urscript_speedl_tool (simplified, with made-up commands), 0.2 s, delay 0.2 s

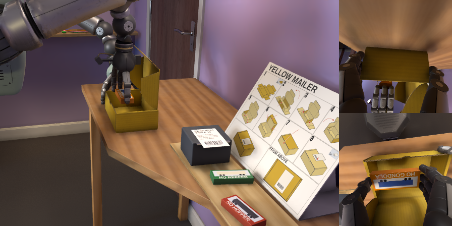R -137 453 1265, -1 100 -1, -30 0 96, 105, tips 0 -62 146, 23 60 147, 0 61 147, -23 61 147. L -155 521 1410, 25 64 -72, 94 0 33, 126, tips 0 84 140, 23 -75 145, 0 -79 143, -23 -80 143. Base. Camera 1386, 2 38 92, 100 -5 0

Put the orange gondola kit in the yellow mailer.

right: speedl(in_tool([-0.026, 0.028, 0.003, 0.00, 0.00, 0.00]), a=5)
right: rq_move(73)
right: set_thumb([0.000, 0.000, 0.000])
right: set_index([0.000, 0.000, 0.000])
right: set_middle([0.000, 0.000, 0.000])
right: set_ring([0.000, 0.000, 0.000])
left: speedl(in_tool([0.000, 0.000, 0.000, 0.00, 0.00, 0.00]), a=5)
left: rq_move(0)
left: set_thumb([0.000, 0.000, 0.000])
left: set_index([0.000, 0.000, 0.000])
left: set_middle([0.000, 0.000, 0.000])
left: set_ring([0.000, 0.000, 0.000])
set_base([0.000, 0.000, 0.00])
